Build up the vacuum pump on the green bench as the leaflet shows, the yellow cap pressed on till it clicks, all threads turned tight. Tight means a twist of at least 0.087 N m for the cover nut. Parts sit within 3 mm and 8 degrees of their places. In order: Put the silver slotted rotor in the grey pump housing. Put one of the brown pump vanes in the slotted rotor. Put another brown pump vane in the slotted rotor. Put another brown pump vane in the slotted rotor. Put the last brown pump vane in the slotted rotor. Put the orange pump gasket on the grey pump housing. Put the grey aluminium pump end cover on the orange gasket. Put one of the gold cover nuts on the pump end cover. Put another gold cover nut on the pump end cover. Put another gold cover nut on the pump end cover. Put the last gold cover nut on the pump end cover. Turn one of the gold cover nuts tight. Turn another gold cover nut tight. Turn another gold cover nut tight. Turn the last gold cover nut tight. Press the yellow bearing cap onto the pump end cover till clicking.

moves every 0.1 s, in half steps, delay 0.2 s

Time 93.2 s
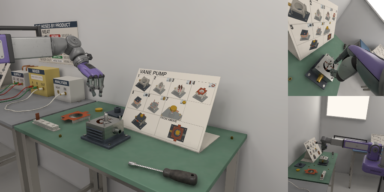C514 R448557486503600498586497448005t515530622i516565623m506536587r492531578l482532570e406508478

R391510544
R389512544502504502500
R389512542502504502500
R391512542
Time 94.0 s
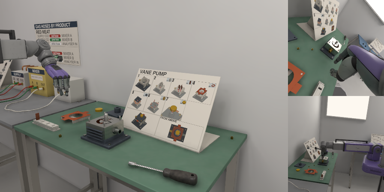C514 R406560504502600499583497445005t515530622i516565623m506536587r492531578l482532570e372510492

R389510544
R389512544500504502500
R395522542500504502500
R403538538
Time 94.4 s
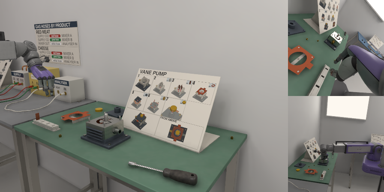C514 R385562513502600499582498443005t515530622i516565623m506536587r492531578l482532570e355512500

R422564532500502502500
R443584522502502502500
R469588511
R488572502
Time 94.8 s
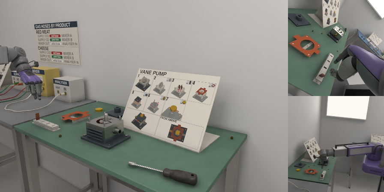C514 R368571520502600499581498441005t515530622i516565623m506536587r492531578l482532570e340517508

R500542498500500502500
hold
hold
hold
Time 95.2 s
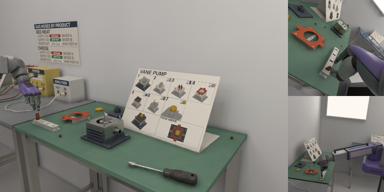C514 R365584521501600500581499441005t515530622i516565623m506536587r492531578l482532570e337529510

R502510498500500502500
R501522496
R501530496500502502500
R499524496
R500516498
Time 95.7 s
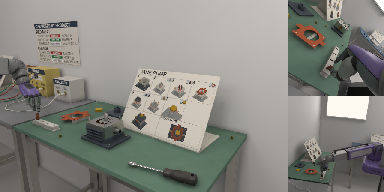C514 R365586521500600500581500441005t515530622i516565623m506536587r492531578l482532570e338531510

hold
hold
hold
Rt500503500i500497499
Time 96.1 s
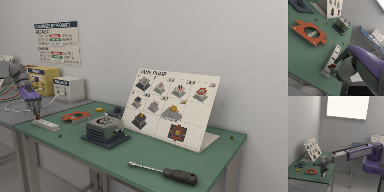C514 R365589521500600500580500440005t515530622i516565623m506536587r492531578l482532570e338534510

Rt500505500i501495499
Ri500498499
Rt500504500i500503500
Rt500504500i499504501
Ri499504501
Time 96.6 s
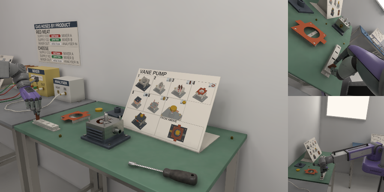C514 R365589521500600500580500440000t515535622i516561622m506536587r492531578l482532570e338534510

Rt499504500i499508501
Rt500504500
Rt500504500
Rt500504500
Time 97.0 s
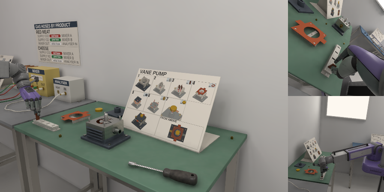C514 R365589521500600500580500440000t515538622i515568623m506536587r492531578l482532570e338534510

Rt499504500m500500499
Rt500503498i501492499
Rt500504498i501490499m500498496r500499497l501500498
Rt500503499i501494499m500499499r500501500l500500501
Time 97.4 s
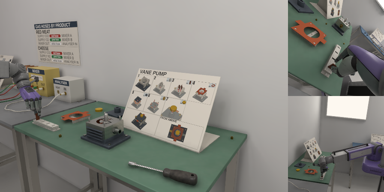C514 R365589521500600500580500440000t515540623i515571623m506537588r492531578l482532570e338534510

Ri500498500
Ri500498500r500501501
Ri500496499
Ri501495499
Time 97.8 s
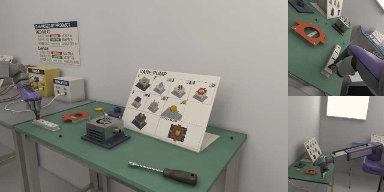C514 R365589521500600500580500440000t516541622i516564622m506537587r492532578l482532570e338534510

hold
Ri499503501
Ri499504501
hold
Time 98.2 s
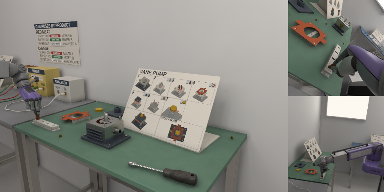C514 R365589521500600500580500440000t516541622i516559622m506537587r492532578l482532571e338534510

Ri500498500
Rt500501499i501496499
Ri501495499
hold
Rt499500500i499504501
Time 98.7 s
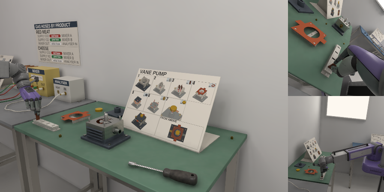C514 R365589521500600500580500440000t516541622i516561622m506537587r492532578l482532571e338534510

hold
Ri499503501
Ri501497500
Ri501496499
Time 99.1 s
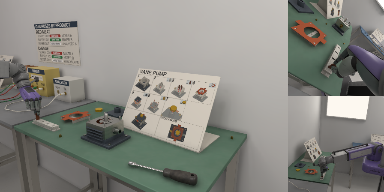C514 R365589521500600500580500440000t515539622i516562622m506537587r492532578l482532571e338534510

Ri501495499
hold
Ri499504501
Ri499503501
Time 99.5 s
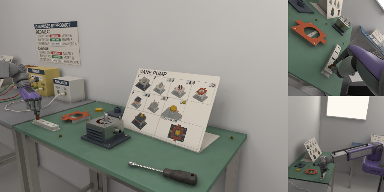C514 R365589521500600500580500440000t515539622i517559621m506537587r492532578l482532571e338534510

Ri500499500
hold
Ri501496499
Ri501496499
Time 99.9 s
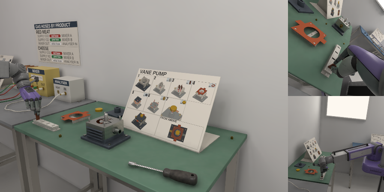C514 R365589521500600500580500440000t515539623i516561622m506537587r492532578l482532571e338534510

hold
Rt500503498i499501500
Rt501508497i500497500m500499498r500499497l501500498
Rt501511496i501494499m500498496r500499496l502499496
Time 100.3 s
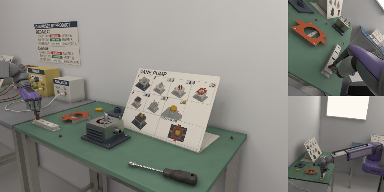C514 R365589521500600500580500440000t515539623i517557621m506537587r492532578l482532571e338534510

Rt500509497i501493498r500499496
Rt500509497i501492498m501498496r500499496l502499496
Ri501492498m501498496r500499496l502499496
Rm501498496r500499496
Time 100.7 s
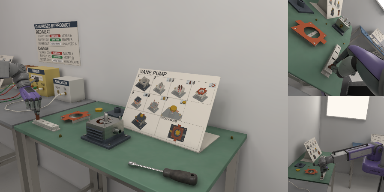C514 R365589521500600500580500440000t515541622i517557621m506536585r492531575l483531567e338534510

Rt500510497m500498496r500499496l501499496
Rm500498496r500499496l501500497
R502496498
R502488498t501511496m500498496r500499496l500500498
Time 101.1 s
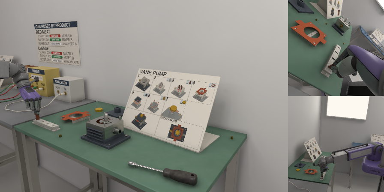C514 R365589521500600500580500440000t515540622i517556621m506535583r492530571l484530562e338534510

R502478498
R500462498m500498496r500499496l500500498
R500452498
R500450498m501499496r500500497l501501499
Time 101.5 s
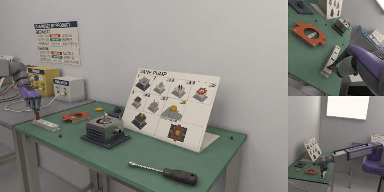C514 R365587521500600500580500440000t515540622i517556621m506535582r492528568l483530559e338532510

R502458498
R502474498m501499496r499500497l500501499
hold
Rm500499496r499501498
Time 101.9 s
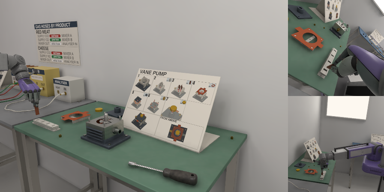C514 R365578521500600500580500440000t515540622i517556621m507535580r492528565l483530557e338525509

hold
Rm500499496
R502484498500488500500m500499496
R507456495500470500500
R522428487500448500500m500499496
R549416475500434500500
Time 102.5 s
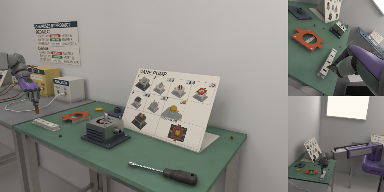C514 R366577521500600500581500442000t515541622i517556621m507534576r492529564l483531556e338524509

R575426461500434500500m500499496
R596448450498444500500
R609468444498454500500
R615478443498460502500
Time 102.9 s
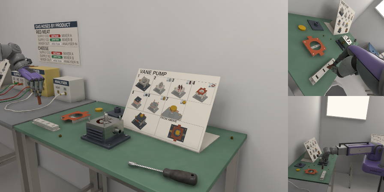C514 R373564517499600499597501476000t515541622i517556621m507533572r492529564l483531556e342512495

R613482443500464502500
R615484443500464500500
R615484441500464500500
R613484443500464500500
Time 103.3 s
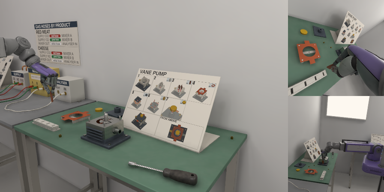C514 R394559507497600497600503504000t515541622i517556621m507533571r492529564l483531556e358508479

R615482443500464500500
R615482441498464500500
R615482441498464502500
R615484443500464502500
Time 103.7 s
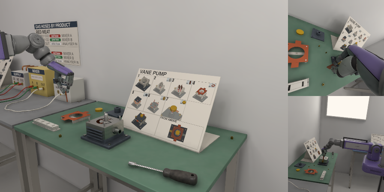C514 R415556496497600496596504528000t515541622i517556621m507533571r492529564l483531556e377505466

R615484443500464502500
R613484443500464502500
R611486443498464502500
R607492444498466502500
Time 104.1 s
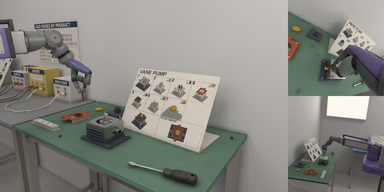C514 R437553485496600495586506550000t515541622i517556621m507533571r492529564l483531556e398502454

R594512452498470500500
R575536461500476500500
R551558472500482500500
R528566484
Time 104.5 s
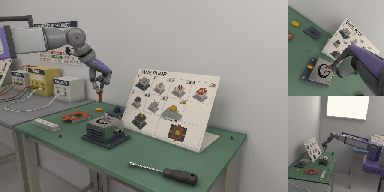C514 R457552475496600493573508568000t515541622i517556621m507533570r492529564l483531556e420501444

R511566492
R502562498
R498548498500500500500
R498524498
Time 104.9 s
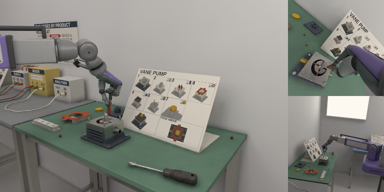C514 R464564471496600492567508574000t515541622i517556621m507533570r492529564l483531556e428511440

hold
hold
R500500498504502501500
R500502498507502503500
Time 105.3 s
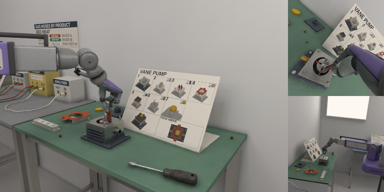C514 R464570471496600492567508574000t515541622i517556621m507533570r492529564l483531556e428516440

R500506500506502501500
R500508502
R500508500
R500506498
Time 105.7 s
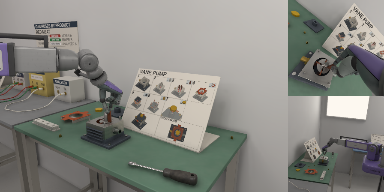C514 R464571471495600496568507573000t515541622i517556621m507533570r492529564l483531556e428517439

hold
hold
hold
R498516500
R498532500
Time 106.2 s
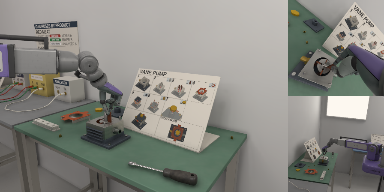C514 R464572471495600496568506573000t515541622i517556621m507533570r492529564l483531556e428518439

R500542498
R500540498
R500524498
hold
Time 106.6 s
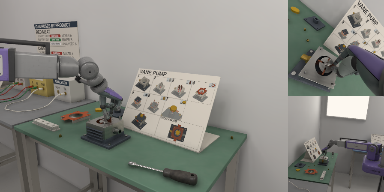C514 R464578472495600496568507573000t515541622i517556621m507533570r492529564l483531556e428522439

R498502498
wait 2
Rt501505498i500496499
Rt500499500i500499500r500500501
Ri500501500r500500501
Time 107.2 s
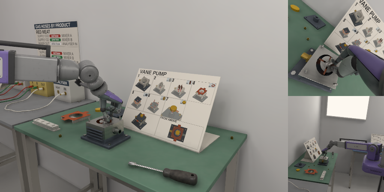C514 R464580472495600496568506573000t515541622i517556621m507533570r492529564l483531556e428525439

Rt500499500r500500499
Rt500498500r500500499
Ri500501500
Rt500493501i499504501m500500501r500500501l500500501
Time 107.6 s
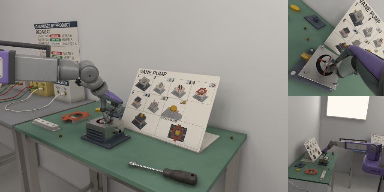C514 R464580472495600496568506573000t515541622i516558621m507533570r492529565l483531556e428525439

Rt501489501i499507501m500501508r500500505l500500502
Rt501488501i499507501m500501511r500499506l500500509
Rt501489500i499507501m500502509r499501509l500500506
Rt500496500i499507501m500503508r499502508l500501509
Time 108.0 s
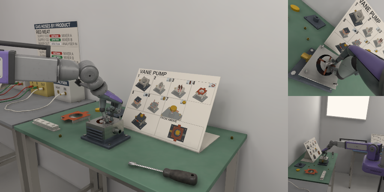C514 R464580472495600496568506573000t515534622i516561622m507533574r492529567l482531558e428525439

Rt500502500m500503506l500501505
Ri499506501m500502505r500502504l500502506
Rl500501502
Rl500501502
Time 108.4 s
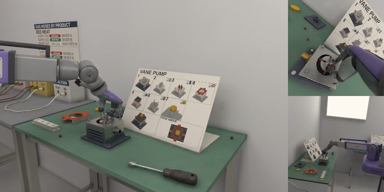C514 R464580471495600496568506573006t515529622i516564622m507536584r491531577l482531567e428525439

Rt499501500l500500502
hold
R502500500
R502486500
R500472500
R500462498i500499500
R500462498i500496500
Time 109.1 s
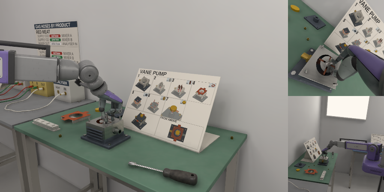C514 R464580472495600496568506573005t515531622i515567623m507536586r491532579l482532570e428525439

R500474498
Ri500497500
hold
hold
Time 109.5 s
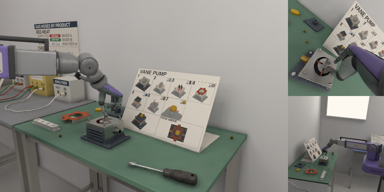C514 R464573472495600496568506573004t515531622i515565623m507536586r491532579l482532570e428519439

R500498498
Rt500499500i500502500m499500501
Rt500491502i501512501m499505509
Rt500476503i502526500m498522528
Rt500468501i505529498m499552535
Rt501469498i505526496m501561526
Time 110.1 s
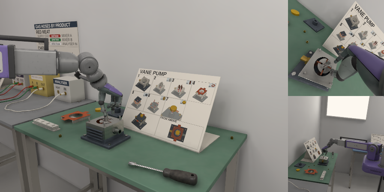C514 R464573471495600496568506573012t515527623i516570623m506539591r491532579l482532570e428519439

Rt500479497i506517496m502543511
Rm502524500
hold
Rm500505499
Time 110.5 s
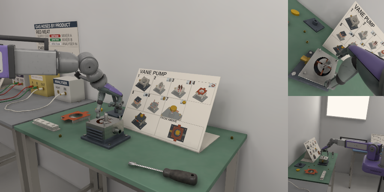C514 R464573471495600496568506573092t515493623i522601620m506598624r491532579l482532570e428519439

R500494500500510500500t500503500i500496501m500496500
R500484500498528500500t500507500i500493502m500491500
R492476503499542496500t500510500i500491503m500488500
R478472513503550492500t500511500m500489500
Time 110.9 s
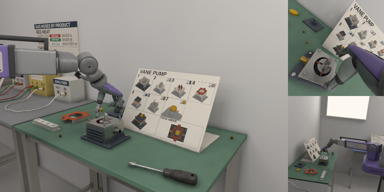C514 R464573472495600496571507571093t515492622i523601620m507602623r491532579l482532570e428519439

R470488518506542489500t500511500i500493502m500489500
R476514516505524491500t500511500i500492501m500489500
R485526508503508495500t500510500i500490501m500489500
R494518503502500498500t500507500i500489500m500489500
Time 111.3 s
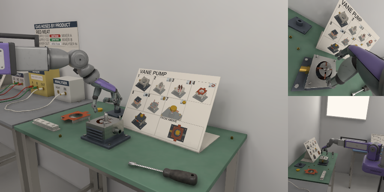C514 R461569474499600499588501548070t515505622i523592622m507588623r491532579l482532570e419516444

Rt500506500i500489500m500489500
Rt500505500i500489500m500490500
Rt500506500i500489500m500495500
R500500498t500507500i500495500m500496500
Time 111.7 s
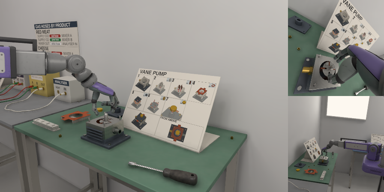C514 R460573475500600500589500547047t515514622i523578623m507574623r491532579l482532570e416520445

R500508498t500508500i500496500
R500520498t500504500i500499500m500499500
R500526498t501507498i500493499m500495499r500499498l500500499
R500526498t500501500i500499500m499500500r500500499l500500501
